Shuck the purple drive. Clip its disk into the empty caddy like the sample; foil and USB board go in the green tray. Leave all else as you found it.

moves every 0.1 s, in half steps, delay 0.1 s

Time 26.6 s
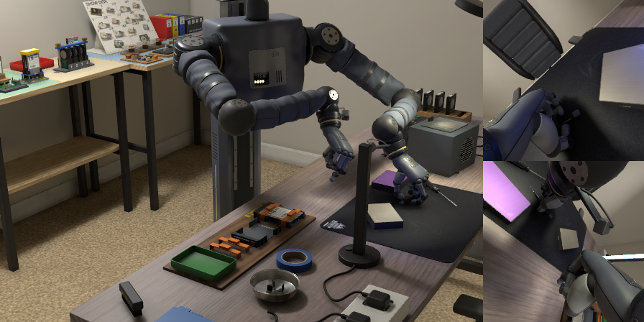C521 R562677688464592482570514430000t521544581i517548625m506544575r490540566l477539560e497627667 L617697685499600499425500567010t517472607i519437608m506457570r490459561l478460555e631650778

Lt500498500m500500502l500500503
Lt501497499i500503499
Lt501494498i501505498m500500498r500500498l500499499
Lt501493497i501506497m500500497r500500497l501500497
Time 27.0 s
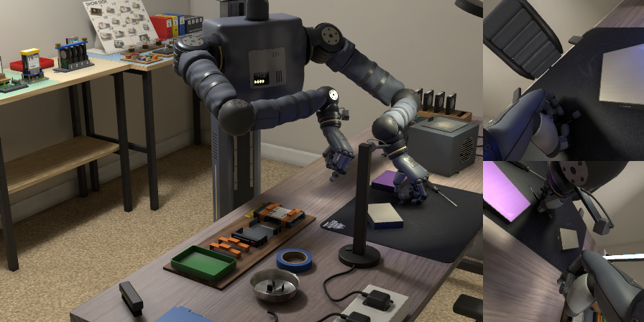C521 R562677688464592482570514430000t521544581i517548625m506544575r490540566l477539560e497627667 L617697685499600499425500567009t517470606i518437607m506457574r490460566l479461559e631650778

Lt499501501i499497501m500500501r500500501l500500501
Lt499503502l500500502
Ll500500502
hold
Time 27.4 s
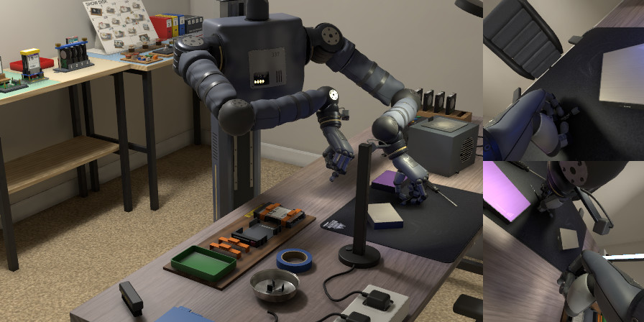C521 R562677688464592482570514430000t521544581i517548625m506544575r490540566l477539560e497627667 L617697685499600499425500567006t517468606i518438607m507457573r491460566l479461559e631650778

Lt500501500
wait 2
L502502498
L504502498
L502502498
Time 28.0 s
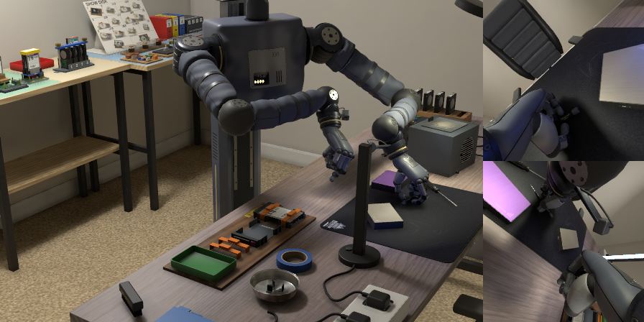C521 R562677688464592482570514430000t521544581i517548625m506544575r490540566l477539560e497627667 L617697685499600498425500567008t517470606i518437607m507457574r490460566l479461559e631650778

L502502498
Li500499501
hold
Lt501500500
Lt500495500i500504501
hold
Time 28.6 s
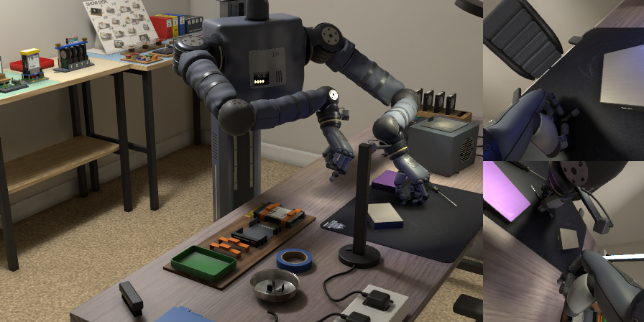C521 R562677688464592482570514430000t521544581i517548625m506544575r490540566l477539560e497627667 L618697685499600498425500567008t517470606i518437607m507457574r490460566l479461559e631650778

Li500505500
Lt500498500i500505500
Li500505500
Lt500498500i500505500
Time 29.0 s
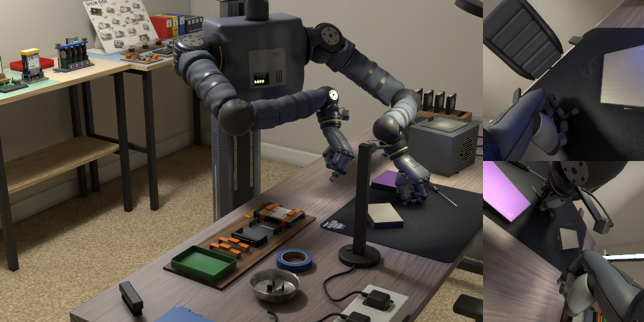C521 R562677688464592482570514430000t521544581i517548625m506544575r490540566l477539560e497627667 L618697685499600498425500567000t517465606i518442608m507457574r490460566l479461559e631650778

Lt500501499i500501499
Lt501498498i501502498m500500498r500500498l500500499
Lt501494496i501505497m500500497r500500497l501500497
Lm500500497
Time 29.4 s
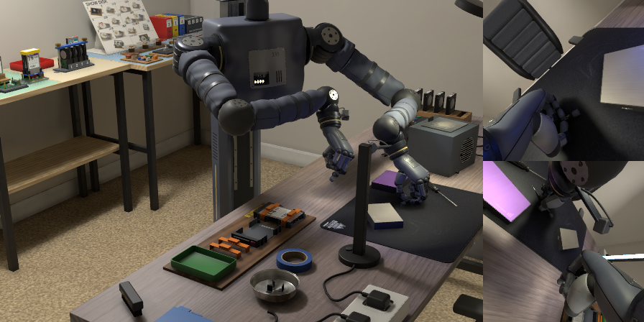C521 R562677688464592482570514430000t521544581i517548625m506544575r490540566l477539560e497627667 L618697685499600498425500567000t517465606i519445607m507457573r490460566l479461559e631650778

Lt501493497i501506498m500500497r500500497l501499497
Lm500500497r500500497
Lm500500497l500500498
Li501506497m500500497r499500497l500500498
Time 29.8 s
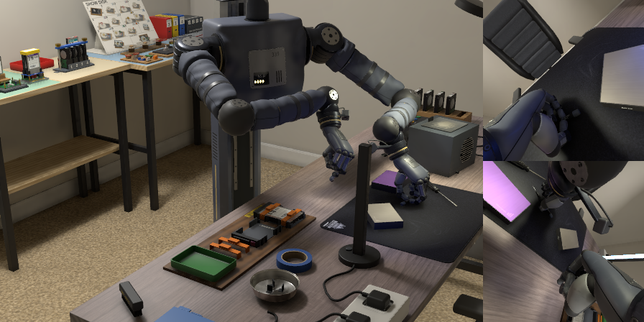C521 R562677688464592482570514430000t521544581i517548625m506544575r490540566l477539560e497627667 L618697685499600498425500567000t518463605i519446607m507457569r491460562l479460555e631650778

Lm500500497l500500498
L500500500m500500497r500499497l500499498
L500490500
L500472502i501507497m500499498r500499498l500499499
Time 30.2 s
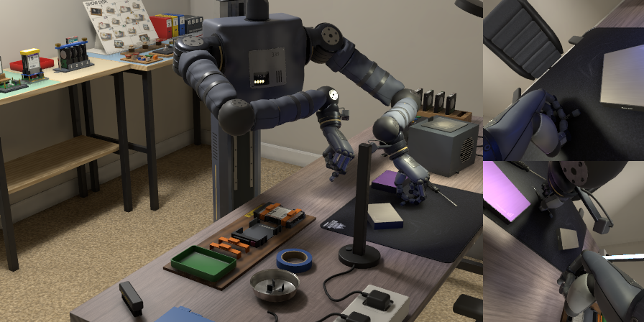C521 R562677688464592482570514430000t521544581i517548625m506544575r490540566l477539560e497627667 L618697685499600498425500567000t518463605i519446607m507457565r490460559l479460553e631650778

L496434504496500504500
L493404507489498509500
L488410516477496523500t501493497m500499499r500499499l500499499
L485430524466494534500
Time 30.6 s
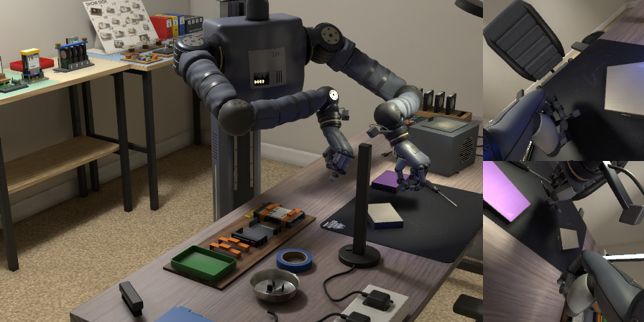C521 R562677688464592482570514430000t521544581i517548625m506544575r490540566l477539560e497627667 L617684686496600495425500566000t518463605i519446608m507456563r490459557l478459552e634647778

L481442530460492537500e521468590
L478452533458490537500r499498499e515462597
L477470531456492537500
L479486527456492537500
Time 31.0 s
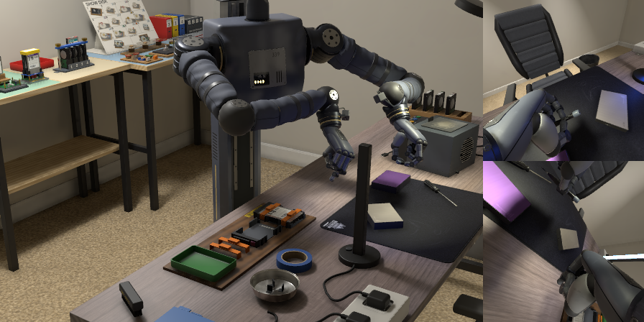C521 R563677688464592482570514430000t521544581i517548625m506544575r490540566l477539560e497627666 L612670691472589465421499562000t518463606i519446608m507455563r490458556l478458551e637640797

L481496526456492535500
L481500526456492533500
L477504527456492533500e466510572
L475508527458494533500e442548571
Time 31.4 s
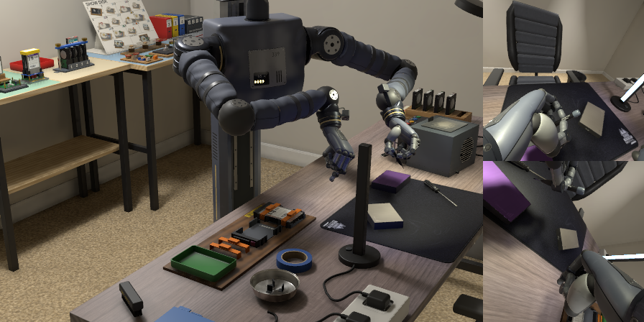C521 R563677688464592482570514430000t521544581i517548625m506544575r490540566l477539560e497627667 L607667695454562437418498557000t518463606i519446608m507455563r490457556l478458551e635634816

L475512525455494531500e400594574
L481518524455492531500e363618571
L486526522463492527500e357608547
L491532513470492520500e376584523
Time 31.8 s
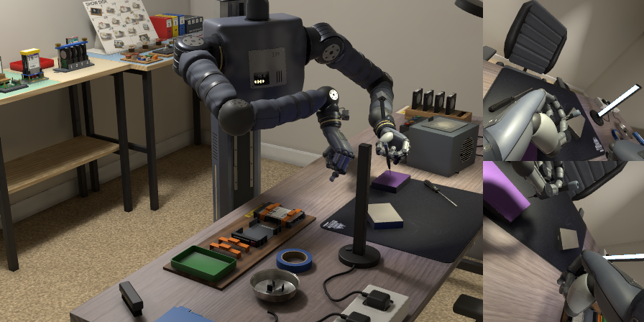C521 R563677688464592482570514430000t521544581i517548625m506544575r490540566l477539560e497627666 L602668700447526419416497554000t518463606i519446608m507455563r490457556l478458551e615651831

L494524503481496510500
hold
hold
hold
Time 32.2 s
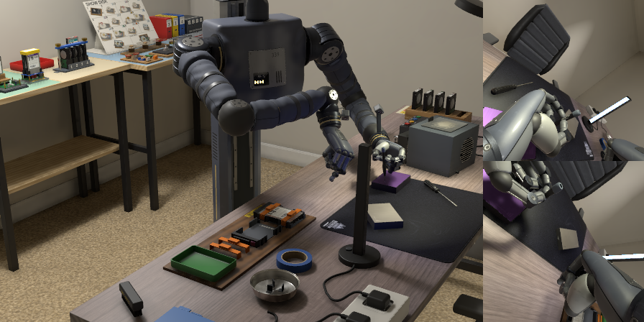C521 R562677688464592482570514430000t521544581i517548625m506544575r490540566l477539560e497627666 L601672702448509415415497552000t518463606i519446608m507455563r490457556l478458551e597663834

hold
hold
R506502499495494493500 L500500500500486502500
R512502499492490485500 L500502500502474502500
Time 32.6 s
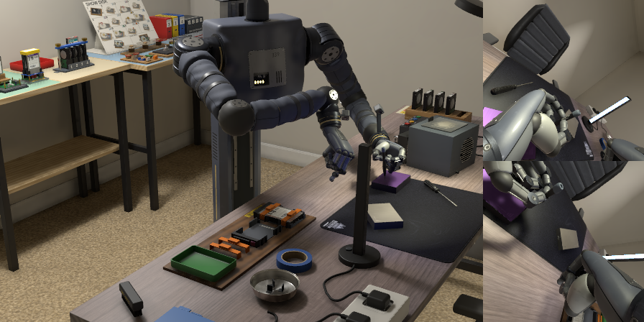C521 R563677688465592481571513431000t521544581i517548625m506544575r490540566l477539560e497627666 L601672702449509414414497551000t518463606i519446608m507455563r490457556l478458551e598663834

R514502500492488483500 L498500500502470500500
R514502500492488483500 L498500498502470500500
R514504500492488483500 L500502498502470502500
R516504498492488483500 L500502500502470502500
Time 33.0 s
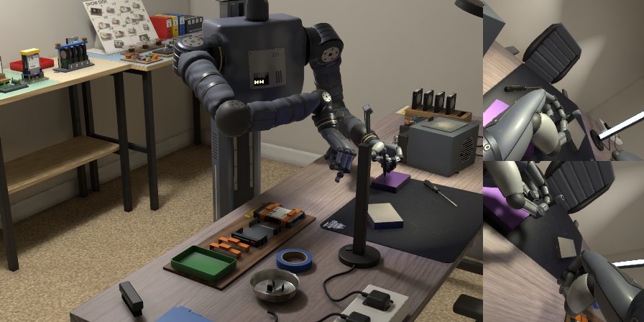C521 R567678688479594473578499437000t521544581i517548625m506544575r490540566l477539560e495627666 L601672701470510405405495530000t518463606i519446608m507455563r490457556l478458551e579671832

R514504498492488481500 L500502500502470500500
R514504498492488481500 L498500500502472500500
R514504500492488483500 L498500498500484500500t502494498i501507495
R516504500492488483500
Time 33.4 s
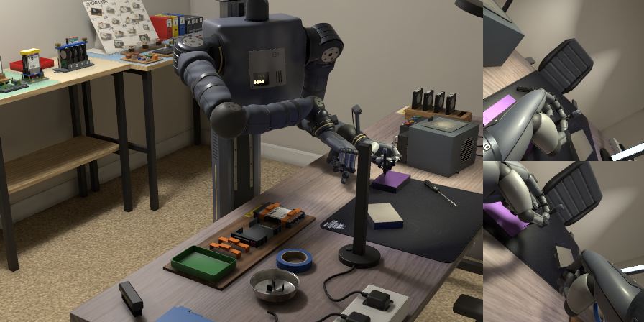C521 R570679687493594466582486444000t521544581i517548625m506544575r490540566l477539560e492628665 L602672701489511401401495511000t518463606i519446608m507455563r490457556l478458551e556676825

R516504498494488481500e485500496 L502502498
R514504498494490483500
R508502499497494490500
hold
